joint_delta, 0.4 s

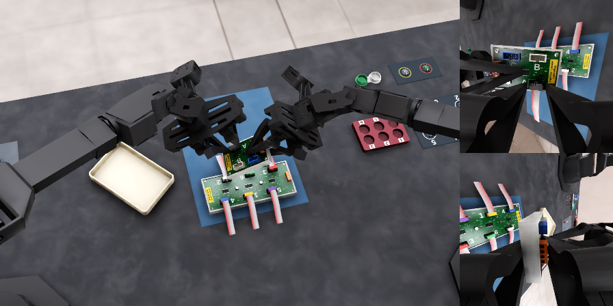R joints 51 16 97 54 41 13, 312 7 156, -5 76 -64, -4 64 76, 16. L joints 50 11 94 26 50 41, 326 50 160, 2 -54 -84, -5 84 -54, 25. Camera -100 137 959, 45 -9 -89, -12 -99 4

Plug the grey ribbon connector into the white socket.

R500500500501500499496 L501500499499501503487
